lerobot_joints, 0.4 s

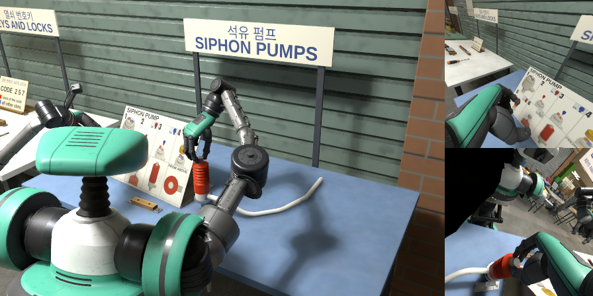R joints 123 17 -81 50 133 -114 -90, 550 -66 197, 0 0 -100, -77 63 0, 15, tips 15 30 125, 23 60 126, 7 59 126, -10 40 66, -21 39 59. L joints 81 71 -21 130 -114 94 -76, 521 255 261, 50 -50 -71, -70 -71 0, 34, tips 15 -13 125, 15 -81 126, 6 -43 74, -10 -40 66, -21 -39 59. Torso joints 120. Base. Camera -511 -525 786, 85 30 -44, 32 -95 -4
{"right_j1.pos": 122.8, "right_j2.pos": 16.7, "right_j3.pos": -81.2, "right_j4.pos": 50.4, "right_j5.pos": 133.2, "right_j6.pos": -114.5, "right_j7.pos": -89.7, "right_grip.pos": 16, "right_thumb_x.pos": 15.0, "right_thumb_y.pos": 30.0, "right_thumb_z.pos": 125.1, "right_index_x.pos": 23.5, "right_index_y.pos": 60.4, "right_index_z.pos": 125.8, "right_middle_x.pos": 6.6, "right_middle_y.pos": 59.3, "right_middle_z.pos": 125.7, "right_ring_x.pos": -9.7, "right_ring_y.pos": 40.2, "right_ring_z.pos": 65.7, "right_little_x.pos": -21.0, "right_little_y.pos": 38.7, "right_little_z.pos": 59.4, "left_j1.pos": 80.8, "left_j2.pos": 70.9, "left_j3.pos": -21.0, "left_j4.pos": 130.0, "left_j5.pos": -113.8, "left_j6.pos": 94.1, "left_j7.pos": -75.7, "left_grip.pos": 35, "left_thumb_x.pos": 15.3, "left_thumb_y.pos": -13.3, "left_thumb_z.pos": 124.7, "left_index_x.pos": 15.4, "left_index_y.pos": -80.7, "left_index_z.pos": 125.8, "left_middle_x.pos": 6.2, "left_middle_y.pos": -43.2, "left_middle_z.pos": 74.3, "left_ring_x.pos": -9.6, "left_ring_y.pos": -40.2, "left_ring_z.pos": 65.6, "left_little_x.pos": -21.3, "left_little_y.pos": -39.3, "left_little_z.pos": 59.3, "t1.pos": 119.9, "forward.pos": 0.0, "left.pos": 0.0, "turn_left.pos": 0.0}

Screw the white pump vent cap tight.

{"right_j1.pos": 123.7, "right_j2.pos": 27.0, "right_j3.pos": -82.9, "right_j4.pos": 64.7, "right_j5.pos": 134.0, "right_j6.pos": -98.5, "right_j7.pos": -69.3, "right_grip.pos": 0, "right_thumb_x.pos": 15.9, "right_thumb_y.pos": 42.4, "right_thumb_z.pos": 121.7, "right_index_x.pos": 23.1, "right_index_y.pos": 54.8, "right_index_z.pos": 124.3, "right_middle_x.pos": 5.7, "right_middle_y.pos": 53.8, "right_middle_z.pos": 123.8, "right_ring_x.pos": -9.7, "right_ring_y.pos": 40.2, "right_ring_z.pos": 63.7, "right_little_x.pos": -20.9, "right_little_y.pos": 38.7, "right_little_z.pos": 58.4, "left_j1.pos": 80.9, "left_j2.pos": 70.9, "left_j3.pos": -21.0, "left_j4.pos": 130.0, "left_j5.pos": -113.8, "left_j6.pos": 94.2, "left_j7.pos": -75.6, "left_grip.pos": 35, "left_thumb_x.pos": 15.4, "left_thumb_y.pos": -13.4, "left_thumb_z.pos": 124.7, "left_index_x.pos": 15.4, "left_index_y.pos": -80.9, "left_index_z.pos": 125.8, "left_middle_x.pos": 6.2, "left_middle_y.pos": -43.2, "left_middle_z.pos": 74.4, "left_ring_x.pos": -9.6, "left_ring_y.pos": -40.3, "left_ring_z.pos": 65.0, "left_little_x.pos": -20.8, "left_little_y.pos": -38.9, "left_little_z.pos": 59.7, "t1.pos": 119.9, "forward.pos": -0.1, "left.pos": -0.1, "turn_left.pos": 0.0}
